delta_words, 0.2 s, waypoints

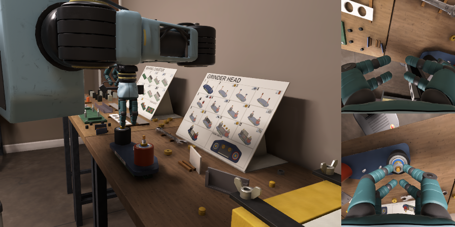R -139 221 875, 0 100 0, -28 0 96, 15, tips 19 -15 131, 19 16 131, -19 10 130, -19 -9 130. L -205 128 1049, 1 100 -1, 68 -1 -73, 24, tips 19 20 109, 19 -20 109, -19 -19 109, -19 20 109. Base. Camera 334, 1 21 98, 100 -3 0

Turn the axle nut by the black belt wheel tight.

R near 3 cw 11 close 15t500514493i500476489m500483491r500517491 L right 0 tipaway 0 open 1t500500500i500500500m500500500r500500500 B500500500
